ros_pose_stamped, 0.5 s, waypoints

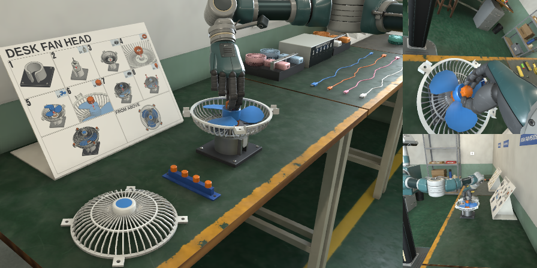R 522 17 133, 0 -1 -100, -76 65 -1, 23, tips 15 26 124, 24 64 126, 6 65 125, -10 40 66, -22 39 60. Base. Camera -6 750 478, 58 -69 -43, -76 -65 2
pose: {position: {x: 0.5219, y: 0.0168, z: 0.1330}, orientation: {x: 0.419, y: -0.908, z: 0.006, w: 0.001}}
gripper: {position: 0.0232}
thumb: {thumb_x: 0.0148, thumb_y: 0.0261, thumb_z: 0.1243}
index: {index_x: 0.0237, index_y: 0.0637, index_z: 0.1261}
middle: {middle_x: 0.0063, middle_y: 0.0649, middle_z: 0.1255}
ring: {ring_x: -0.0099, ring_y: 0.0403, ring_z: 0.0659}
little: {little_x: -0.0215, little_y: 0.0391, little_z: 0.0597}
base: {forward: 0.0000, left: 0.0000, turn_left: 0.000}

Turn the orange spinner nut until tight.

pose: {position: {x: 0.5223, y: 0.0156, z: 0.1325}, orientation: {x: 0.211, y: -0.977, z: 0.006, w: -0.003}}
gripper: {position: 0.0047}
thumb: {thumb_x: 0.0163, thumb_y: 0.0412, thumb_z: 0.1208}
index: {index_x: 0.0228, index_y: 0.0546, index_z: 0.1238}
middle: {middle_x: 0.0060, middle_y: 0.0566, middle_z: 0.1227}
ring: {ring_x: -0.0099, ring_y: 0.0403, ring_z: 0.0634}
little: {little_x: -0.0205, little_y: 0.0391, little_z: 0.0577}
base: {forward: 0.0001, left: 0.0000, turn_left: 0.000}
